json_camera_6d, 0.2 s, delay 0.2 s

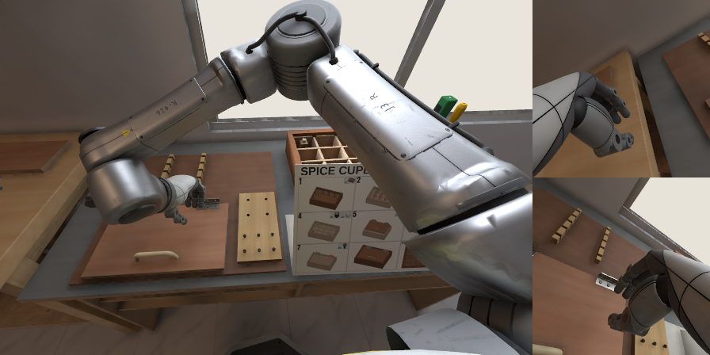R -202 85 531, 0 69 72, 16 -71 68, 34, tips 14 26 134, 25 75 136, 6 76 135, -11 76 132. L -631 35 467, -1 70 72, 31 68 -66, 24, tips 15 -30 134, 26 -70 135, 6 -70 136, -11 -44 71. Base. Head -13 46. Camera 585, 0 -69 -72
{"right": {"position": [-0.202, 0.085, 0.531], "rotation": [-0.987, -0.114, 0.114, 0.162, -0.715, 0.680], "gripper": 0.034, "thumb": [0.014, 0.026, 0.134], "index": [0.025, 0.075, 0.136], "middle": [0.006, 0.076, 0.135], "ring": [-0.011, 0.076, 0.132]}, "left": {"position": [-0.631, 0.035, 0.467], "rotation": [0.951, -0.217, 0.218, 0.308, 0.685, -0.661], "gripper": 0.024, "thumb": [0.015, -0.030, 0.134], "index": [0.026, -0.070, 0.135], "middle": [0.006, -0.070, 0.136], "ring": [-0.011, -0.044, 0.071]}, "base": [0.000, 0.000, 0.000], "head": [-0.228, 0.802]}

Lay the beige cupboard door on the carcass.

{"right": {"position": [-0.275, 0.132, 0.499], "rotation": [-1.000, 0.005, -0.011, -0.011, -0.718, 0.696], "gripper": 0.034, "thumb": [0.014, 0.025, 0.134], "index": [0.025, 0.075, 0.136], "middle": [0.006, 0.076, 0.135], "ring": [-0.011, 0.076, 0.132]}, "left": {"position": [-0.631, 0.035, 0.467], "rotation": [0.952, -0.218, 0.217, 0.307, 0.685, -0.660], "gripper": 0.024, "thumb": [0.015, -0.030, 0.134], "index": [0.026, -0.070, 0.136], "middle": [0.006, -0.070, 0.136], "ring": [-0.011, -0.044, 0.071]}, "base": [0.000, 0.000, 0.000], "head": [-0.227, 0.802]}
